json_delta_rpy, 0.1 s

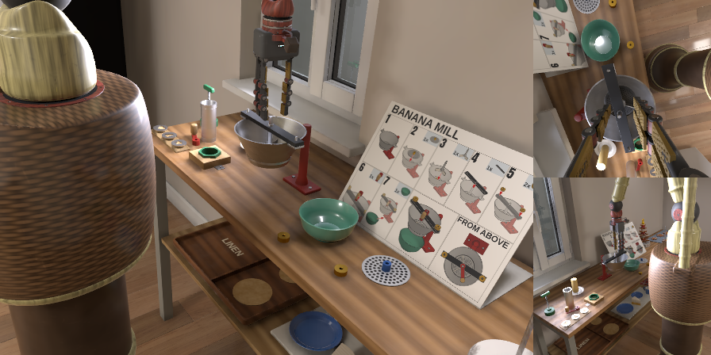R 489 -112 255, 1 0 -100, -94 33 -1, 44. Base. Camera -289 -886 665, 62 62 -48, 73 -69 5

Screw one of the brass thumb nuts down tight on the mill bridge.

{"arm": {"position": {"x": -13.3, "y": -20.4, "z": -1.8}, "rotation": {"roll": 0.4, "pitch": 0.2, "yaw": -6.7}}}
